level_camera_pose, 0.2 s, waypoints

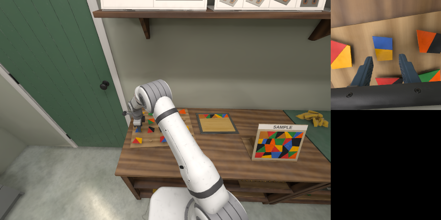R -184 741 575, 0 100 0, -1 0 100, 45. Base. Camera 1568, 0 70 72, 100 0 0
R454685394500600500499500600045 B500500500

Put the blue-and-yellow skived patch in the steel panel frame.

R451686393500600500499500600045
